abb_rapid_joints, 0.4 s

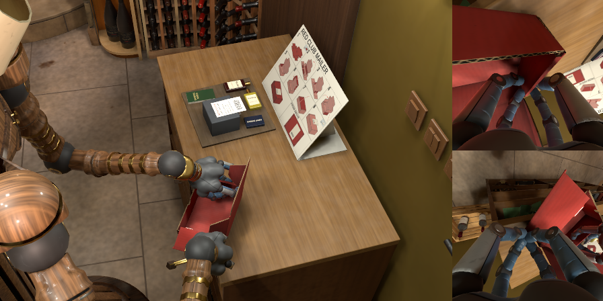R joints 77 57 -121 130 43 -64 24, 494 -131 858, 26 38 -89, 72 53 44, 8, tips 0 -16 175, 5 0 170, -8 12 174, -12 -3 172. L joints 78 17 -112 119 -11 -78 -38, 641 90 860, 68 1 -74, -17 97 -15, 24, tips 0 18 178, 21 -3 179, -4 -26 181, -20 -1 179. Torso joints 411. Base. Camera 224 -901 2329, 24 59 -77, 93 -38 0
T_ROB_R: MoveAbsJ [77.0,57.3,-120.6,130.0,43.0,-63.5,24.3], vmax, fine, tool0;
T_ROB_R: g_MoveTo 7.8;
T_ROB_R: Set_thumb [0.0,-15.7,174.8];
T_ROB_R: Set_index [4.6,0.3,169.9];
T_ROB_R: Set_middle [-7.8,11.7,174.4];
T_ROB_R: Set_ring [-12.0,-3.0,172.2];
T_ROB_L: MoveAbsJ [77.8,16.6,-112.1,118.5,-11.1,-78.3,-37.9], vmax, fine, tool0;
T_ROB_L: g_MoveTo 24.1;
T_ROB_L: Set_thumb [0.0,17.9,178.2];
T_ROB_L: Set_index [21.3,-2.7,179.4];
T_ROB_L: Set_middle [-3.5,-25.9,180.9];
T_ROB_L: Set_ring [-20.2,-0.7,178.8];
Set_torso [411.1];
Set_base [0.0,0.0,0.0];

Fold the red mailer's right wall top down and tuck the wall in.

T_ROB_R: MoveAbsJ [71.6,63.3,-116.3,120.9,58.0,-55.7,7.9], vmax, fine, tool0;
T_ROB_R: g_MoveTo 0.0;
T_ROB_R: Set_thumb [0.0,-10.6,173.1];
T_ROB_R: Set_index [6.9,0.2,170.9];
T_ROB_R: Set_middle [0.2,3.7,170.5];
T_ROB_R: Set_ring [-10.1,0.0,171.3];
T_ROB_L: MoveAbsJ [75.1,5.4,-107.1,114.9,-23.9,-81.6,-35.8], vmax, fine, tool0;
T_ROB_L: g_MoveTo 9.3;
T_ROB_L: Set_thumb [0.0,0.0,167.2];
T_ROB_L: Set_index [20.5,6.9,178.8];
T_ROB_L: Set_middle [-7.6,-19.5,177.8];
T_ROB_L: Set_ring [-18.3,-0.9,178.0];
Set_torso [410.0];
Set_base [-0.1,0.1,0.0];
